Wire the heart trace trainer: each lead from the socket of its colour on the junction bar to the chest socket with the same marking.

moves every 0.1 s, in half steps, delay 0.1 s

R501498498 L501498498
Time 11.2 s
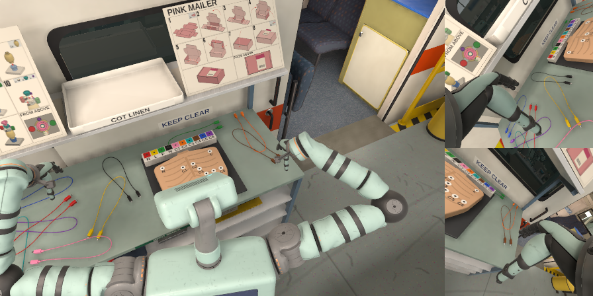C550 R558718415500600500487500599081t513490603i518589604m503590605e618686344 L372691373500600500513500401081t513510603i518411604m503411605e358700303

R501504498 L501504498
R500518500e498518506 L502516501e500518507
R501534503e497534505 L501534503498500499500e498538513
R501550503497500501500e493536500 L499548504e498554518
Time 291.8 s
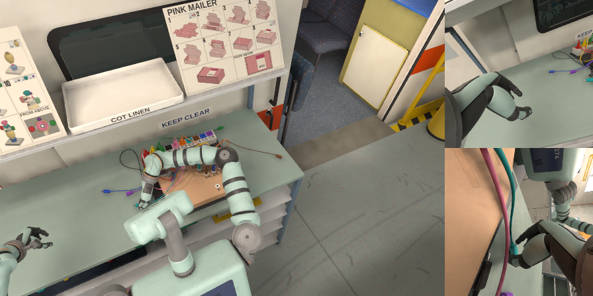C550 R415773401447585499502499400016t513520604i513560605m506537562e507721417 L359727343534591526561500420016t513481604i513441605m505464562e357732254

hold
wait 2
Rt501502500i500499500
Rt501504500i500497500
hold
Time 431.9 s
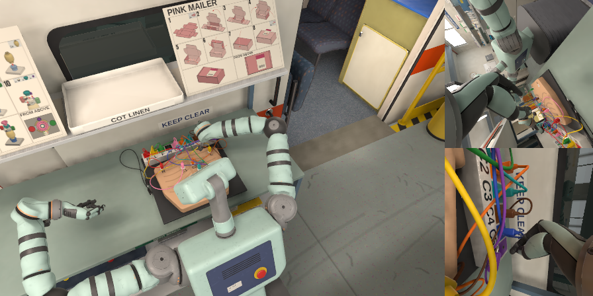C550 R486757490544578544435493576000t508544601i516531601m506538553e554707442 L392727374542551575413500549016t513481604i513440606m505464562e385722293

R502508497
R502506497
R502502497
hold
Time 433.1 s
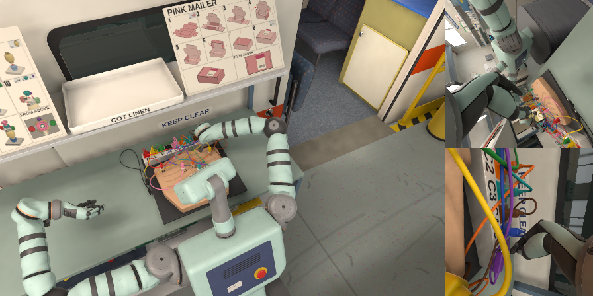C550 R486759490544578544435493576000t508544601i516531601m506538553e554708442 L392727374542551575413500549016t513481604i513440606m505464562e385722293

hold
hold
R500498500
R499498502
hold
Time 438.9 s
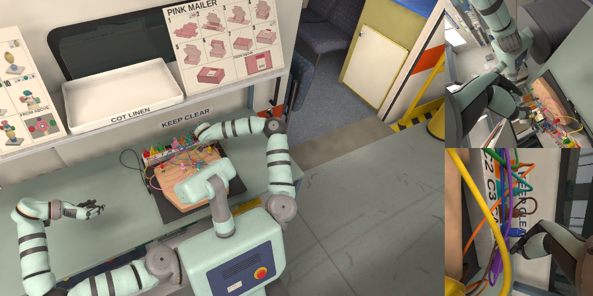C550 R486759491544578544435493576000t508543601i516531600m506538553e554708443 L392727374542551575413500549016t513481604i513440606m505464562e385722293

R499490497t505477504i497527505
R492474490t505477504i496530505m500499507
R480454479i495532504m500500505
R472424467499500509500i498513501m500500502
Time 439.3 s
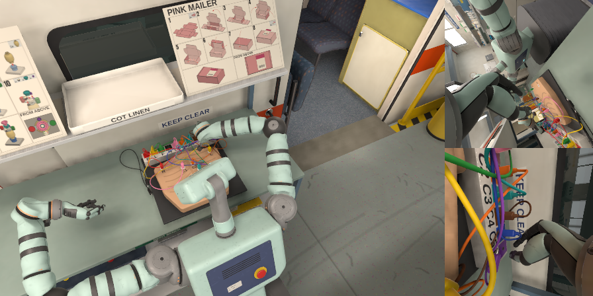C550 R484755489544578544435494576008t512525604i513555605m506536560e554707442 L392727374542551575413500549016t513481604i513440606m505464562e385722293

R469406460498498521500i500501500m499500502e493462478
R483428472495498535500i501496501
R499464487492496548500i501496500
R511488498489496555500
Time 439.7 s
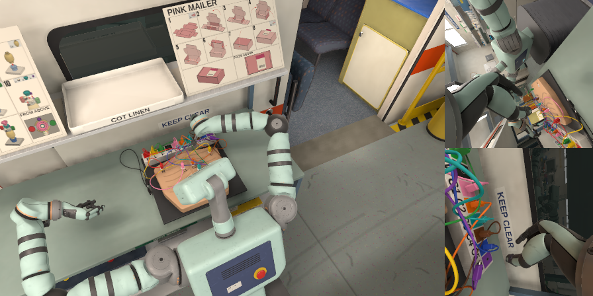C550 R478740482527586543436483575016t513520605i513561606m505536562e554700438 L392727374542551575413500549016t513481604i513440606m505464562e385722292

R518494502488496557500
R519494501486496556500
R520496499485494555500
R520498499481494553500
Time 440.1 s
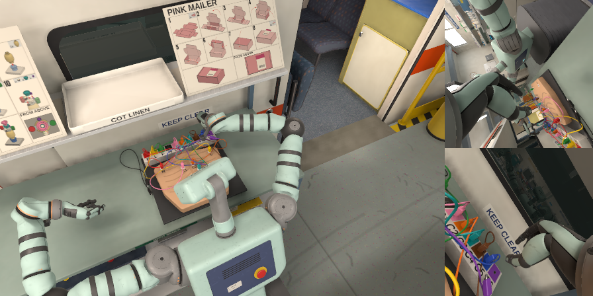C550 R480739482482593533447463576016t513519605i513560605m505536562e575708440 L392727374542551575413500549016t513481604i513440606m505464562e385722292

R523498501480494551500
R525498502479494553500
R526500501476492554500e559532484
R529500500475492551500
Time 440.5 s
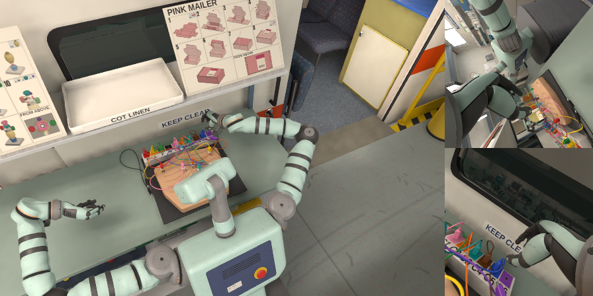C550 R483739482450584519458457580016t513519605i513560605m505536562e586715438 L392727374542551575413500549016t513481604i513440606m505464562e385722293

R532502500474492550500
R533504501471494550500
R539502500468496548500
R550504497467500545500
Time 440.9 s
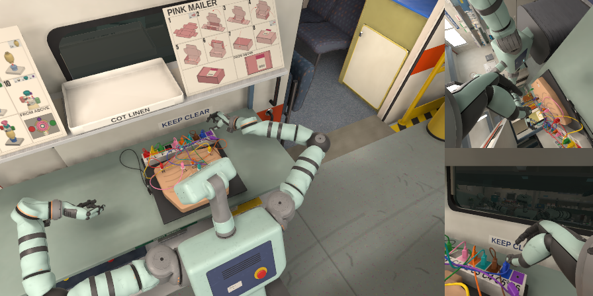C550 R489739482421562500469461587016t513519605i513560605m505536562e598721434 L392727374542551575413500549016t513481604i513440606m505464562e385722292

R558506496466508540500
R565508493465522523500
R566510491466534504500
R549516492470540484500
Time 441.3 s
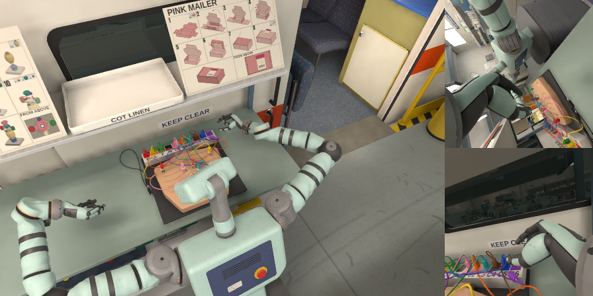C550 R502741481409542497488479597016t513519605i513560605m505536562e608726426 L392727374542551575413500549016t513481604i513440606m505464562e385722293

R529526493473538472500
R502540497478532468500
R486546500485524473500
R480536501491514482500
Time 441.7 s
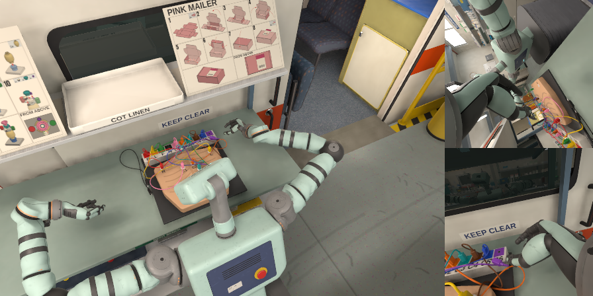C550 R506748481420559511512498599016t513519605i513560605m505536562e609724424 L392727374542551575413500549016t513481604i513440606m505464562e385722293

R486522500495506489500
R493508500
hold
hold
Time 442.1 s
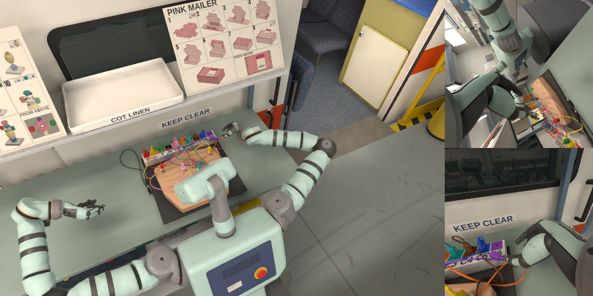C550 R503753482424564512516500599016t513519605i513560605m505536562e604725430 L392727374542551575413500549016t513481604i513440606m505464562e385722293

hold
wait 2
R485508497500502500500
R469522496500504500500
R458530498500504500500
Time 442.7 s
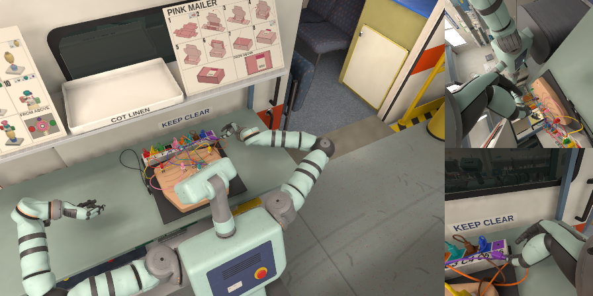C550 R501755481425564513517500599016t513519605i513560605m505536562e603726431 L392727374542551575413500549016t513481604i513440606m505464562e385722293

R457528500500504500500e455518537
R469520499e466508525
R482508498
R494500498
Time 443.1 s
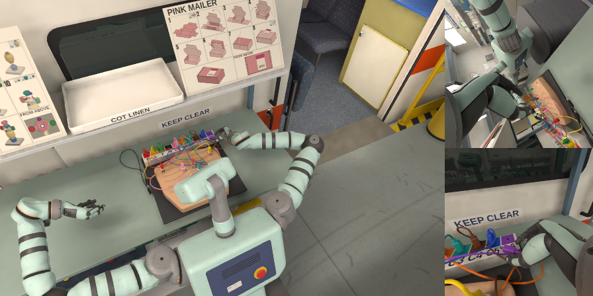C550 R493761482425564515519500598016t513519605i513560605m505536562e595729438 L392727374542551575413500549016t513481604i513440606m505464562e385722293

R501500498
hold
hold
Rt500503500i500498500
Rt500505500i500495500
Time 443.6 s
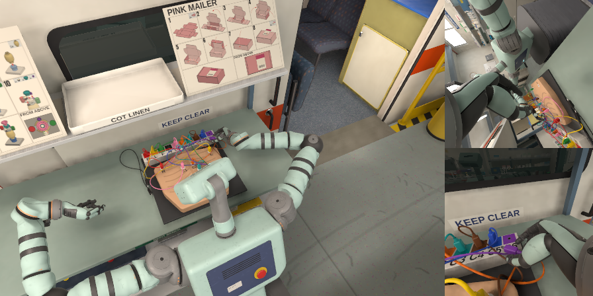C550 R492761482425564515519500598015t513520605i513560605m505536562e594729438 L392727374542551575413500549016t513481604i513440606m505464562e385722293

Rt500505500
Rt500505500i500495500
Rt500505500i500495500
Rt500505500i500495500
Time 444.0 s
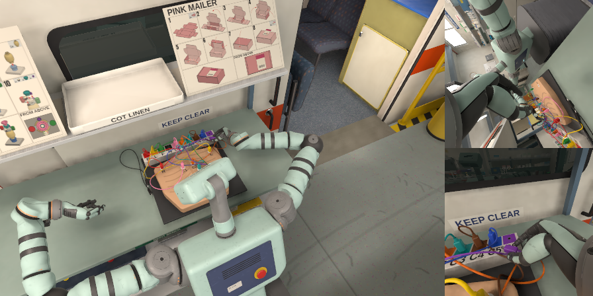C550 R492761482425564515519500598008t513525605i513555605m505536562e594729438 L392727374542551575413500549016t513481604i513440606m505464562e385722293

Rt500505500i500495500
Rt499505500i500495500
Rt500504499i500496499
Rt501512495i502488495m500500498
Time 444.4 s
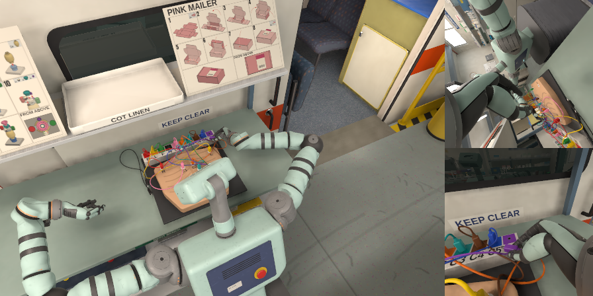C550 R492761482425564515519500598002t513528605i513551606m505536562e594729438 L392727374542551575413500549016t513481604i513440606m505464562e385722293

Rt502520491i503480491m501500497
Rt502523490i504479490
Ri501479490m500500497
Rt506521491m500500497
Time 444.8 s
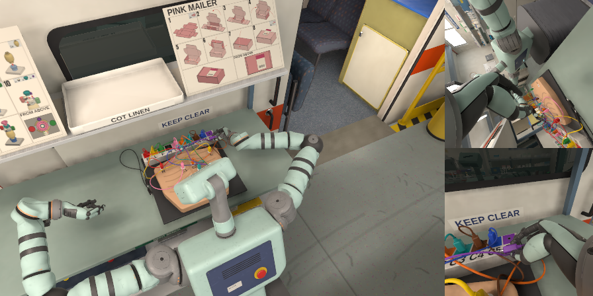C550 R492761482425564515519500598000t508531603i517548605m506536559e594729438 L392727374542551575413500549016t513481604i513440606m505464562e385722293

Rt509517493i499483492
Rt510518493m500500497
Rt510519493
Rm500500497
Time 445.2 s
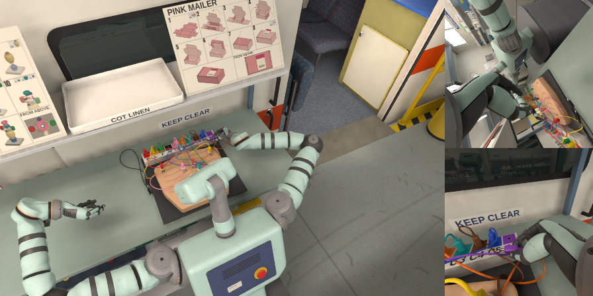C550 R493761482425564515519500598000t512530604i516549605m505536556e594729438 L392727374542551575413500549016t513481604i513440606m505464562e385722293

Rt507518493i500484493
R501492498t505516494i499486494
R501484498t504514495i500487495m500501499
R501476498t502513495i501489496m500501499
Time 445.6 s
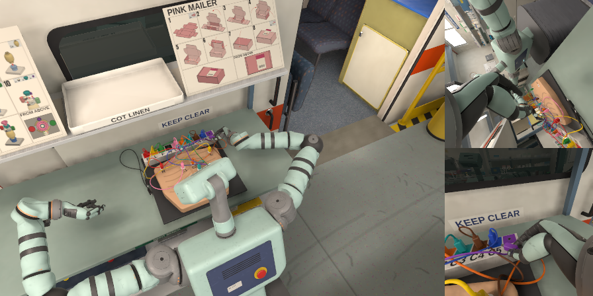C550 R492761482425564515519500598001t516529604i513549605m505536554e594729438 L392727374542551575413500549016t513481604i513440606m505464562e385722293

R503470499t500512496i502490497
R503468499t499512496m500501499
R502472497t499511497
R502482497
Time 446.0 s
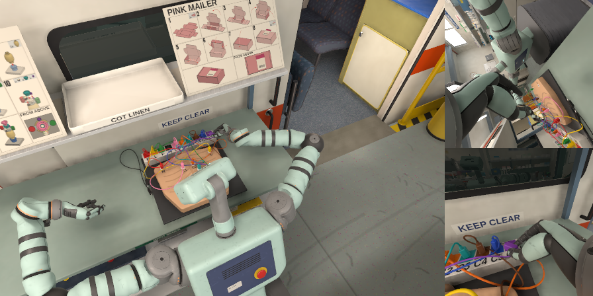C550 R493755482425564515519500598001t517530604i514550605m505538553e594727438 L392727374542551575413500549016t513481604i513440606m505464562e385722293

Rt499510497i501489496
hold
hold
R499484502504500491500t499512496i502488496
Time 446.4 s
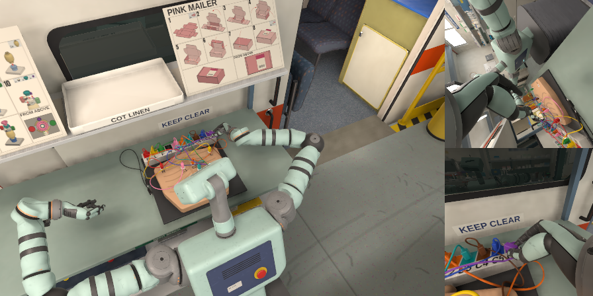C550 R493754482425564515519500598002t516530605i513550605m505538553e594726438 L392727374542551575413500549016t513481604i513440606m505464562e385722293

R497470508509500480500t499514495i502486495
R494464513515500467500
R490464515517500456500
R490470515516498451500
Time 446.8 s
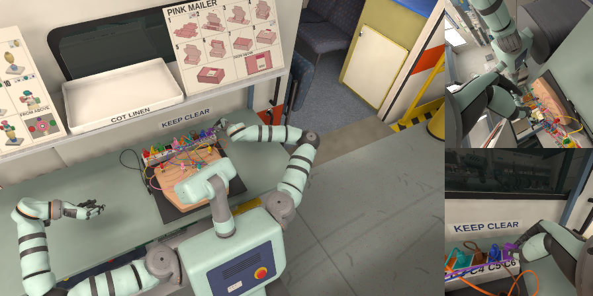C550 R492748484438576520518488598001t515530605i513550605m505538553e590724440 L392727374542551575413500549016t513481604i513440606m505464562e385722293

R488478514513496448500t500515494i503484494
R488482514511494447500t499516494i503483493
R489484512509492448500
R488488511505492450500e437476508
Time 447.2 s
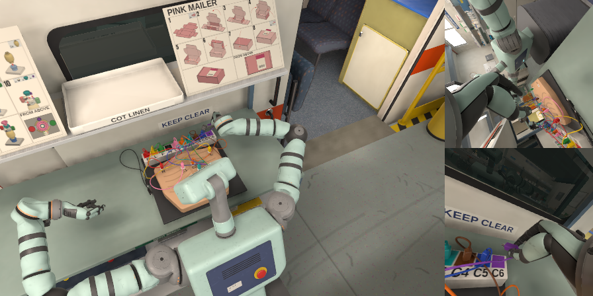C550 R490745488471592527507474596001t515530604i513550605m505538553e577719444 L392727374542551575413500549016t513481604i513440606m505464562e385722293

R487488508503490449500
R488488507500488450500
R489490505497488450500
R491492506495486451500
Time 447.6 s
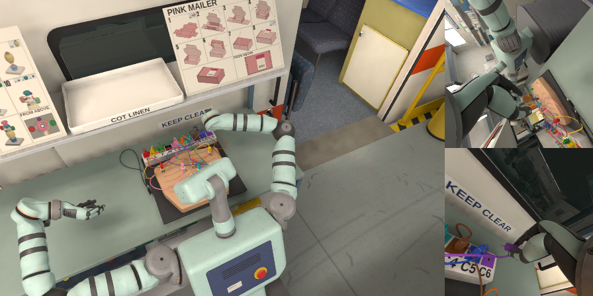C550 R488743490506596526488474596001t514530604i513550605m505538553e564714445 L392727374542551575413500549016t513481604i513440606m505464562e385722292

R491492503495484451500
R490494501494482452500
R491494499492482451500t500517493i503482493
R494498498491482453500
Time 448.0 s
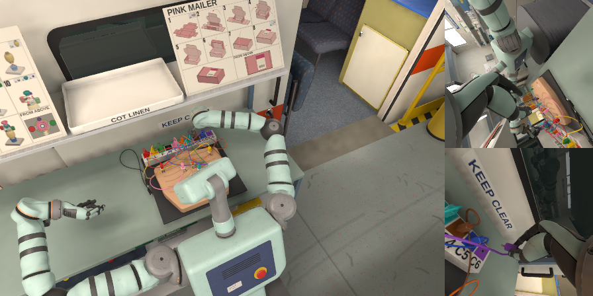C550 R486742491542587524467490594001t514530604i513550605m505538553e549712444 L392727374542551575413500549016t513481604i513440606m505464562e385722292

R495508497491480456500
R497530498493482464500
R498550496493488474500
R499544497496494485500
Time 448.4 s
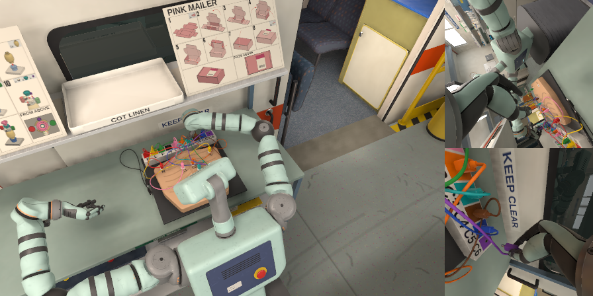C550 R485748490562574526455507589001t514530604i513550605m505538553e542715444 L392727374542551575413500549016t513481604i513440606m505464562e385722292

R501526498
R504510498500498500500
hold
hold
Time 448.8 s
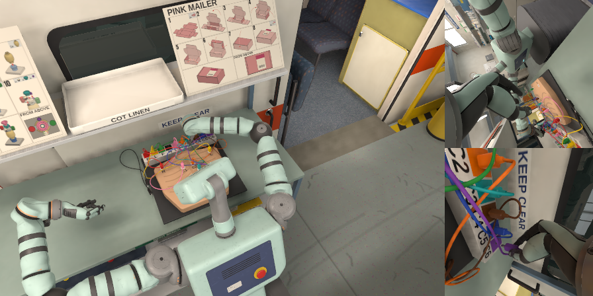C550 R485752490564572527453509588001t513530604i513550605m505538553e542716445 L392727374542551575413500549016t513481604i513440606m505464562e385722292

hold
R501506496510500507500
R502512494519500511500
R503510495516500508500
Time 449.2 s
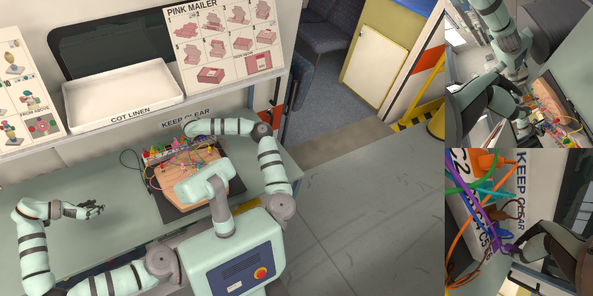C550 R485754490561573532453500588001t513530604i513550605m505538553e544717446 L392727374542551575413500549016t513481604i513440606m505464562e385722292

R504506498
R504506498
R504508498
R503508499
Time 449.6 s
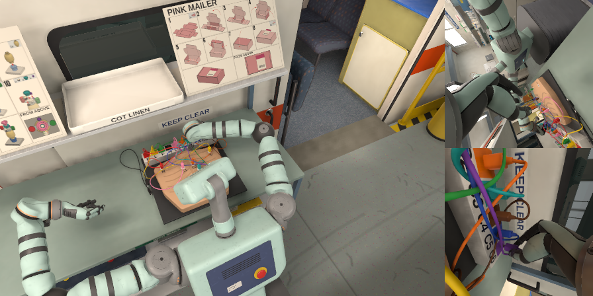C550 R485756490560573534453497588001t513531604i513550606m505538553e544718446 L392727374542551575413500549016t513481604i513440606m505464562e385722292

R501506498
R502504497
hold
hold
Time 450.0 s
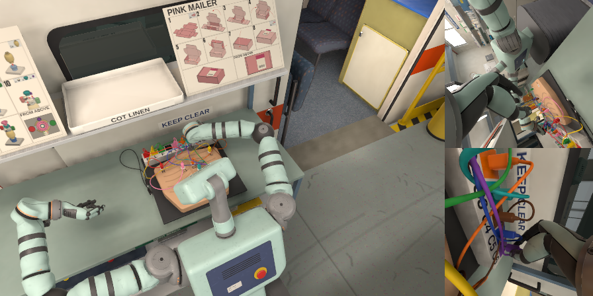C550 R485757490560573534453497588001t511531604i513551606m505538553e544718446 L392727374542551575413500549016t513481604i513440606m505464562e385722292

hold
hold
Rt505526488i506472486m500500501
Rt507536478i509463476
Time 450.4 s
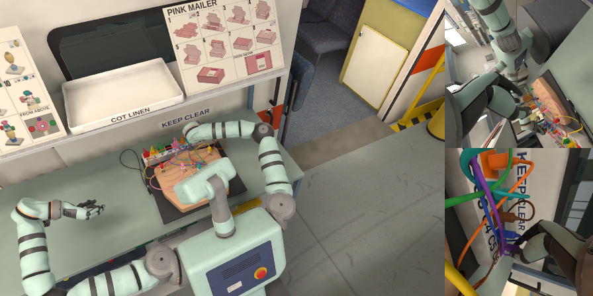C550 R485757490560573534453497588001t511531604i513551606m505538553e544718446 L392727374542551575413500549016t513481604i513440606m505464562e385722292

R504500498t507537477i509462475
R504502498i509462474
R505504496m500500499
R505506496t507537477
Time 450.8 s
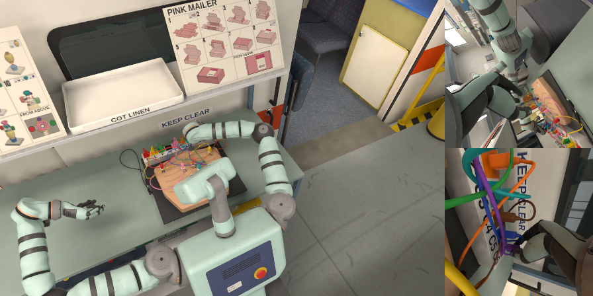C550 R485757490560573534453497588000t511532604i513550606m505538553e544718446 L392727374542551575413500549016t513481604i513440606m505464562e385722292

R505508496
R505508496
R505508496
R508510496
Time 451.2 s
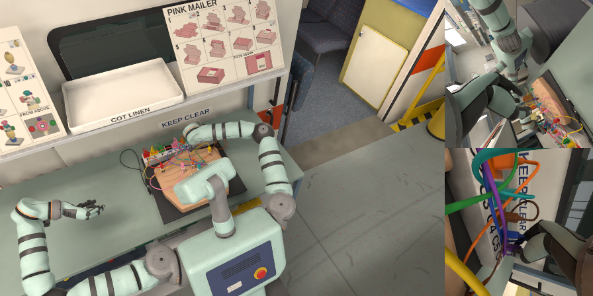C550 R485758489560573534453497588000t509533603i513552606m505538552e544719446 L392727374542551575413500549016t513481604i513440606m505464562e385722292

R508510496
hold
hold
hold
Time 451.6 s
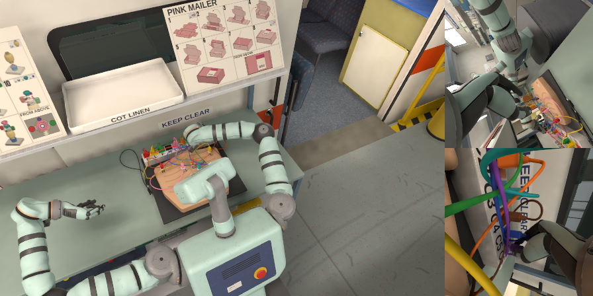C550 R485759489559573534453496588000t508535603i513553606m505538552e545719447 L392727374542551575413500549016t513481604i513440606m505464562e385722292

hold
hold
hold
hold
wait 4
